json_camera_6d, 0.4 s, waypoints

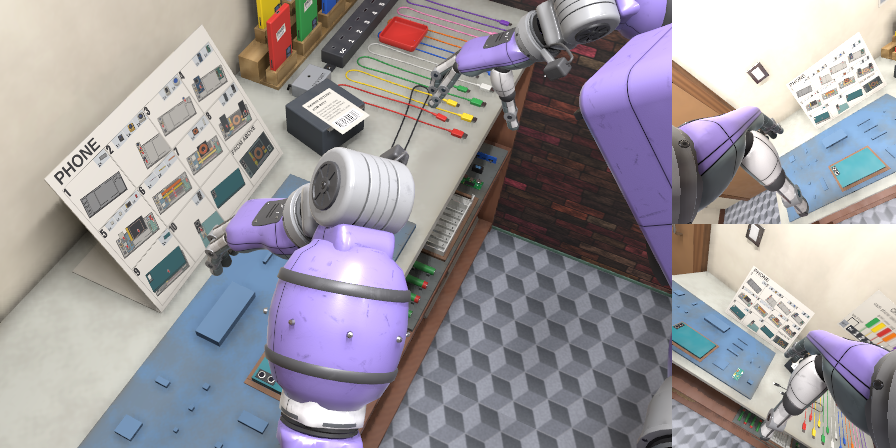R 197 -163 1044, 0 63 78, -90 -34 28, 96, tips 15 -12 123, 21 106 124, 4 106 125, -13 107 122. L -66 50 802, 0 63 78, 90 34 -28, 96, tips 15 12 123, 21 -106 124, 4 -106 125, -13 -107 122. Base. Camera 1057, 0 -63 -78
{"right": {"position": [0.197, -0.163, 1.044], "rotation": [-0.438, 0.700, -0.564, -0.899, -0.341, 0.275], "gripper": 0.096, "thumb": [0.015, -0.012, 0.123], "index": [0.021, 0.106, 0.124], "middle": [0.004, 0.106, 0.125], "ring": [-0.013, 0.107, 0.122]}, "left": {"position": [-0.066, 0.050, 0.802], "rotation": [0.438, -0.701, 0.563, 0.899, 0.340, -0.275], "gripper": 0.096, "thumb": [0.015, 0.012, 0.123], "index": [0.021, -0.106, 0.124], "middle": [0.004, -0.106, 0.125], "ring": [-0.013, -0.107, 0.122]}, "base": [0.000, 0.000, 0.000]}

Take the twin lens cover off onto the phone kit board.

{"right": {"position": [0.196, -0.163, 1.044], "rotation": [-0.438, 0.700, -0.563, -0.899, -0.340, 0.277], "gripper": 0.096, "thumb": [0.015, -0.012, 0.123], "index": [0.021, 0.106, 0.124], "middle": [0.004, 0.106, 0.125], "ring": [-0.013, 0.107, 0.122]}, "left": {"position": [-0.067, 0.050, 0.802], "rotation": [0.438, -0.701, 0.563, 0.899, 0.340, -0.277], "gripper": 0.096, "thumb": [0.015, 0.012, 0.123], "index": [0.021, -0.106, 0.124], "middle": [0.004, -0.106, 0.125], "ring": [-0.013, -0.107, 0.122]}, "base": [0.107, 0.002, -0.022]}
